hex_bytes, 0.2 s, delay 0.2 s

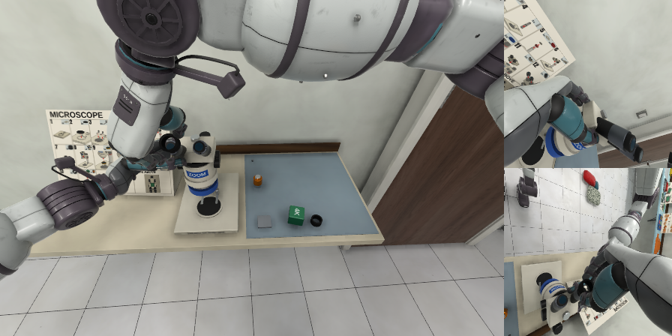R -160 242 336, -2 72 69, -70 48 -53, 26, tips 21 34 153, 34 81 155, 9 80 154. L -194 358 444, 98 0 21, 21 -13 -97, 75, tips 20 -19 156, 32 -110 157, 9 -118 154. Base. Head -3 43. Camera 1355, 0 68 74, 100 0 0

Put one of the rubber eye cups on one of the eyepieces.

7F87FB887800800800E608008008008008008008008008008008008008008008007E7800800800800800800800800800800800800800800
